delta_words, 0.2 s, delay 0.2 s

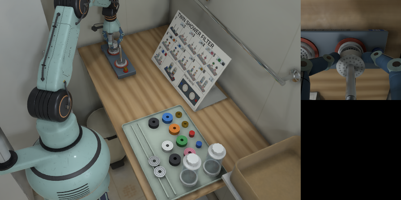R -192 1015 1306, -1 100 0, 9 0 100, 42, tips 0 -29 146, 25 14 146, -25 14 146. Base. Camera 1950, 1 75 66, 100 -1 0

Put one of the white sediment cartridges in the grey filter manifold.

R left 1 down 18 tipaway 0 close 15t500512496i485492494m515491494 B500500500
